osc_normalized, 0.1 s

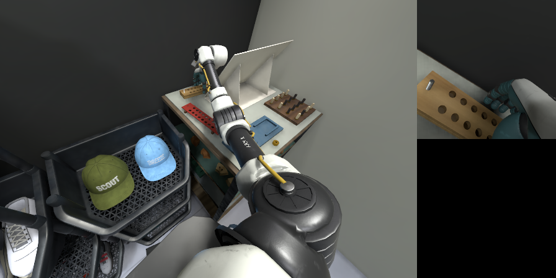R 625 -581 35, 0 0 -100, 98 -21 0, 71, tips 15 4 125, 21 90 126, 4 90 125, -12 91 122, -27 92 108. Base. Head -46 45. Camera 108 -72 456, 40 -50 -76, -71 -70 8

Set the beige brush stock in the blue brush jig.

[-0.003, 0.001, 0.003, 0.000, 0.000, 0.000, -0.48, 0.000, 0.000, 0.000, 0.000, 0.000, 0.000, 0.000, 0.000, 0.000, 0.000, 0.000, 0.000, 0.000, 0.000, 0.000, 0.000, 0.000, 0.000, 0.000, 0.000]
